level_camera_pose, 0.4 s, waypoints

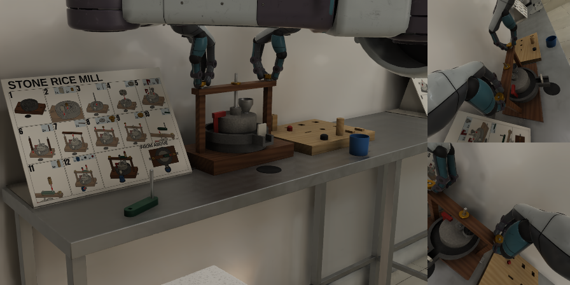R 162 182 1545, -1 100 0, -75 -1 66, 20, tips 21 38 153, 34 79 154, 9 79 154. L -35 179 1387, -2 100 1, -34 0 -94, 19, tips 22 -38 153, 34 -79 154, 8 -77 154. Base. Camera 419, 0 25 97, 100 0 0
R540546636499600500425499566020t500500500i500500500m500500500 L491545597498600501466500406019t500500500i500500500m500500500 B500500500

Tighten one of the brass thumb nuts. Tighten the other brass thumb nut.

R540546636501600501489499599005t503516495i499493498m500492497 L491545597500600500411500454005t499484495i499509498m500508497
